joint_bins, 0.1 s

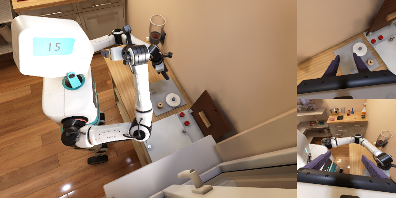R joints 108 11 -41 85 -57 95 5, 289 77 1395, -22 70 -68, 98 14 -17, 128. L joints 81 31 -66 93 -120 91 48, 612 136 1063, 49 -6 -87, -12 -99 1, 56. Torso joints 398. Base. Camera 257 -476 2012, 18 42 -89, 97 -20 10

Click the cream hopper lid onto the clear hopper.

128 128 128 128 128 128 128 255 123 120 123 122 121 119 126 111 128 128 128 128
